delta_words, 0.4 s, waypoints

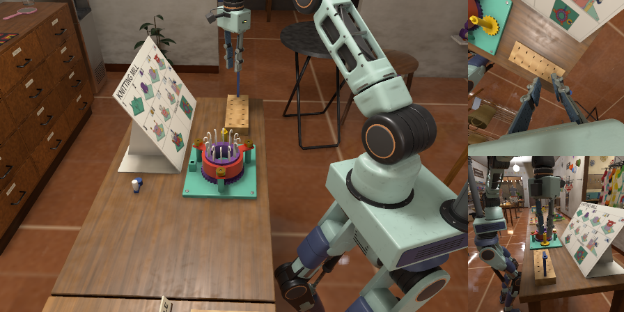R 2 515 1139, 1 100 -1, -70 1 72, 28. Base. Camera 1573, 0 63 78, 100 0 0

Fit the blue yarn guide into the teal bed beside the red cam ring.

R right 15 down 10 away 55 ccw 37
